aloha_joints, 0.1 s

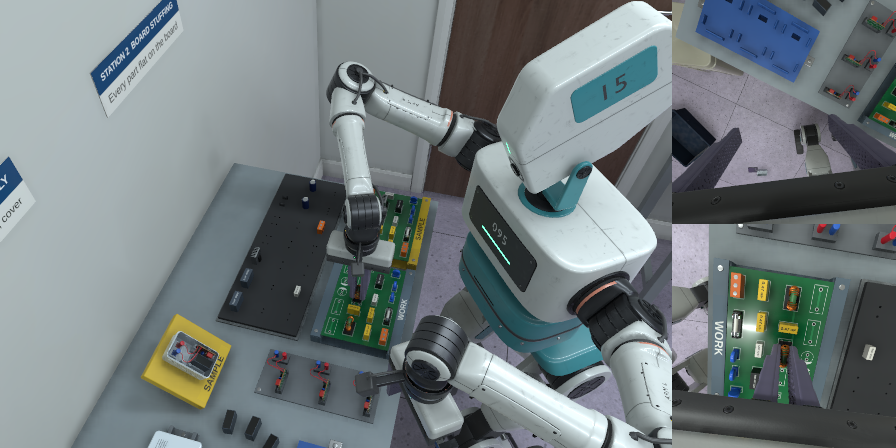R joints 116 32 -110 115 -72 76 22, 380 -107 40, 0 0 -100, 82 -58 0, 11. L joints 127 48 -102 97 -64 102 -131, 436 251 190, 0 0 -100, 0 -100 0, 128. Torso joints 258. Base. Camera 659 508 1040, -23 -62 -75, -94 34 0
[2.208, 0.838, -1.786, 1.689, -1.119, 1.783, -2.287, 1.00, 2.033, 0.558, -1.918, 2.014, -1.250, 1.330, 0.392, 0.09, 0.258, 0.000, 0.000, 0.000]

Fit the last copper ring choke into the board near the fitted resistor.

[2.208, 0.838, -1.786, 1.689, -1.119, 1.783, -2.287, 1.00, 2.029, 0.562, -1.921, 2.018, -1.255, 1.326, 0.392, 0.06, 0.258, 0.000, 0.000, 0.000]
